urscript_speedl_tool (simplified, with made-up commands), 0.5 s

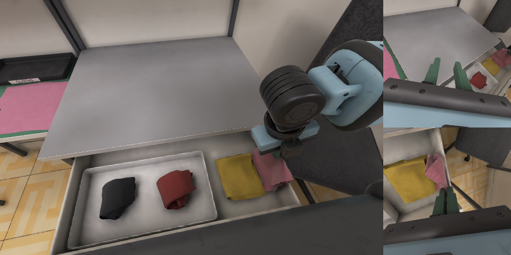R 221 367 176, 34 94 -1, 92 -34 18, 4. L -333 180 178, 49 51 71, 82 -1 -57, 30. Base. Head -10 55. Camera 512, 0 82 57, 100 0 0

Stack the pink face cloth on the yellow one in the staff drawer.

right: speedl(in_tool([-0.001, -0.043, -0.013, -0.08, 0.00, 0.01]), a=5)
right: rq_move(247)
left: speedl(in_tool([0.000, 0.000, 0.000, 0.00, 0.00, 0.00]), a=5)
left: rq_move(186)
set_base([0.000, 0.000, 0.000])
set_head([0.00, 0.00])
